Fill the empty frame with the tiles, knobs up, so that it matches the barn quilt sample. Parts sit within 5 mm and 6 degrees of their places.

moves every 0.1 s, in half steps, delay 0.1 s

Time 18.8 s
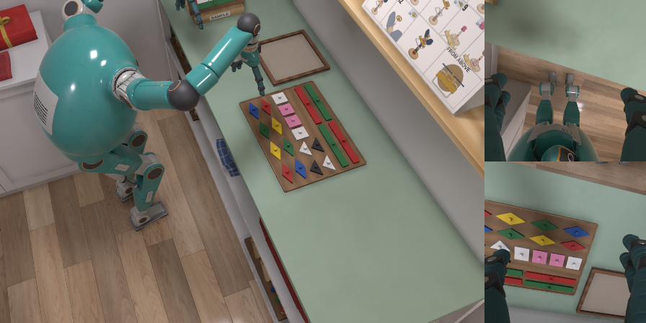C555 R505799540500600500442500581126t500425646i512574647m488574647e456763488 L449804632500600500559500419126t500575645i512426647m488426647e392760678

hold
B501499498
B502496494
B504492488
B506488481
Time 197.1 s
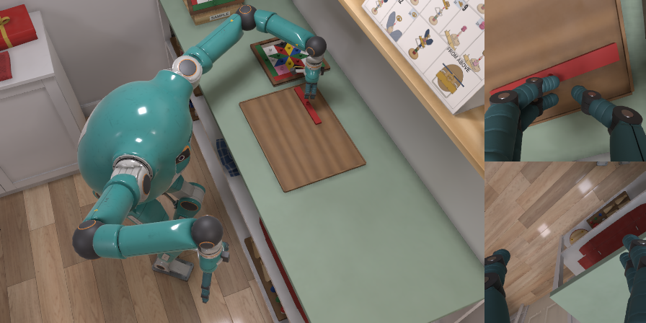C555 R479800365500600500528500596126t500425646i512574647m488574647e408764371 L564848566500600501506499600013t500516646i512485647m488485646e504792610

L498508485
L500506496498498501500
hold
hold
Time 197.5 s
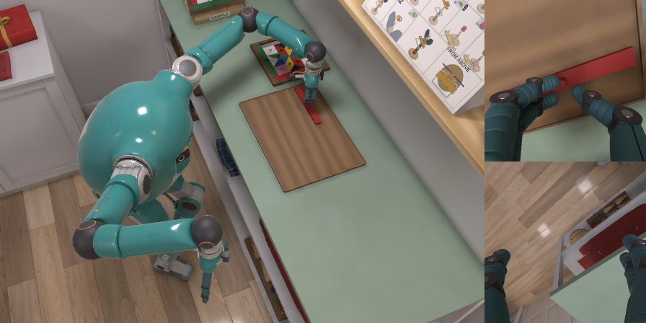C555 R479799365500600500528500596126t500425646i512574647m488574647e408764371 L564849563500600500504500600013t500516646i512485647m488485646e506793609

L500504500
L498510501
L498520501
L501526502t500496500i500504500m500504500
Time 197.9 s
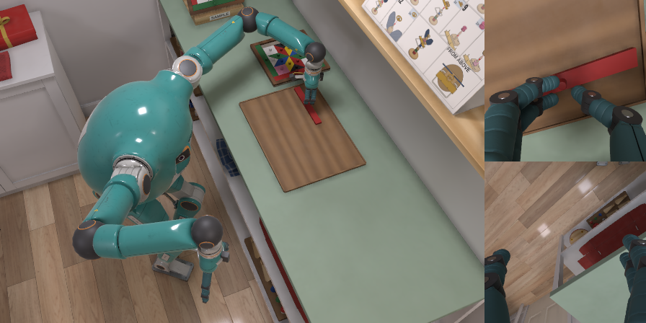C555 R479799365500600500528500596126t500425646i512574647m488574647e408764371 L564851563500600500504500600013t500516646i512485647m488485646e506793609

L500522500t500495500i500505500
L500514500t500495500i500505500m500505500
Lt500495500i500505500m500505500
Lt500495500i500505500m500505500
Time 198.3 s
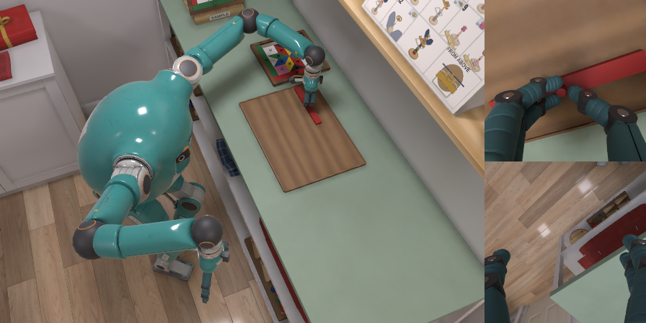C555 R479799365500600500528500596126t500425646i512574647m488574647e408764371 L564854563500600500504500600005t500511646i512490647m488489647e506794609

Lt500495500i500500499m500499500
Lt500498499i500502499m500501499
L500500500t500499499
L500490500
L501474502500502500500
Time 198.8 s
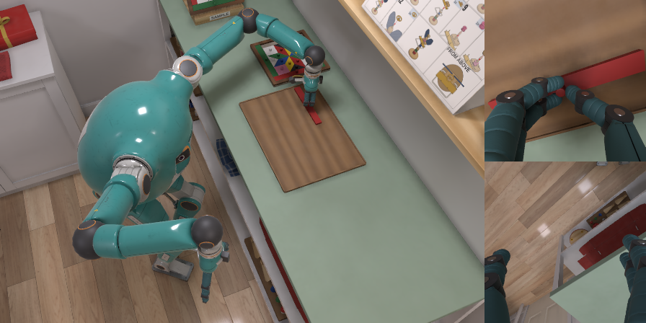C555 R479799365500600500528500596126t500425646i512574647m488574647e408764371 L563854563500600500504500600002t500509646i512491647m488489647e506794609

L498462508500510500500
L495458518500518500500
L492462536500528500500
L491468553500534500500
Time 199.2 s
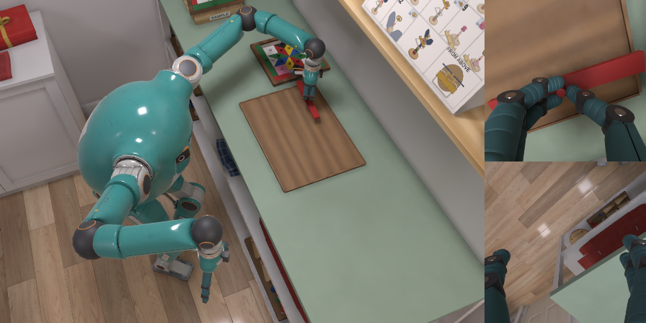C555 R479799365500600500528500596126t500425646i512574647m488574647e408764371 L563846566500600500513500599002t500509646i512491647m488489647e505792610

L486482571500536500500
L483496582500538500500
L482500587500538500500
L482500587500538500500
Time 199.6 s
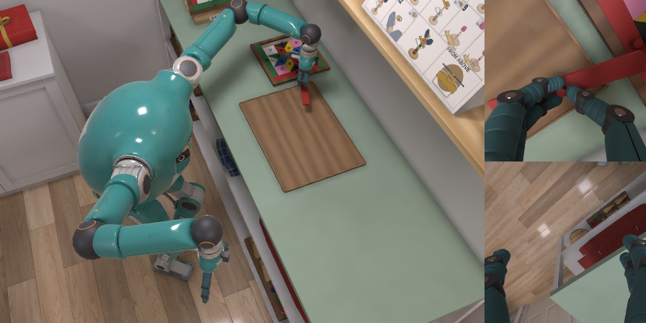C555 R479799365500600500528500596126t500425646i512574647m488574647e408764371 L560843581500600500540500592002t500509646i512491647m488489647e496789616

L482500587500538500500
L482500587500538500500
L482500587500538500500
L482500587500538500500
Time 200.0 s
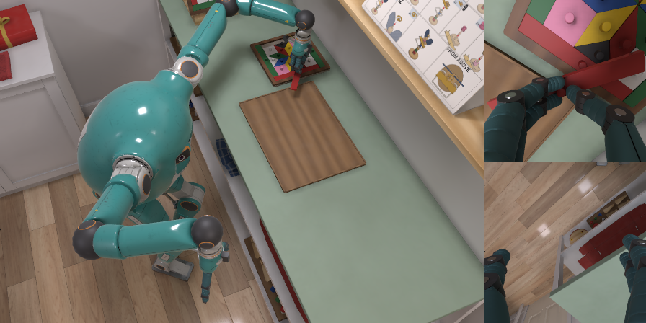C555 R479799365500600500528500596126t500425646i512574647m488574647e408764371 L556843600500600500563500577002t500509646i512491647m488489647e486784621

L482500587502538499500
L482500587502538499500
L482500587500538500500
L482500587500538500500
